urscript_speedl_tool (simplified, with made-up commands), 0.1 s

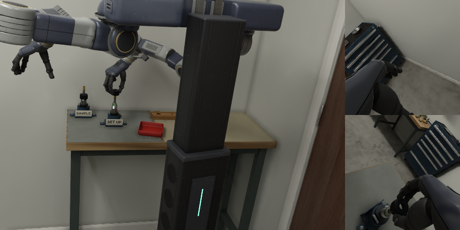R -197 540 1592, 0 100 0, -75 0 -66, 28, tips 15 25 124, 24 68 125, 6 68 125, -10 42 56, -22 41 51. L -434 390 1254, 4 99 14, 97 0 -25, 96, tips 15 12 123, 21 -106 124, 4 -106 125, -13 -107 122, -28 -104 102. Base. Camera 704, 4 37 93, 99 -11 0

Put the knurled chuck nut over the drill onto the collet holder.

right: speedl(in_tool([0.003, 0.002, 0.030, 0.00, 0.00, 0.00]), a=5)
right: rq_move(219)
right: set_thumb([0.000, 0.000, 0.000])
right: set_index([0.000, 0.000, 0.000])
right: set_middle([0.000, 0.000, 0.000])
right: set_ring([0.000, 0.000, 0.000])
right: set_little([0.000, 0.000, 0.000])
left: speedl(in_tool([0.000, 0.000, 0.000, 0.00, 0.00, 0.00]), a=5)
left: rq_move(0)
left: set_thumb([0.000, 0.000, 0.000])
left: set_index([0.000, 0.000, 0.000])
left: set_middle([0.000, 0.000, 0.000])
left: set_ring([0.000, 0.000, 0.000])
left: set_little([0.000, 0.000, 0.000])
set_base([0.000, 0.000, 0.00])
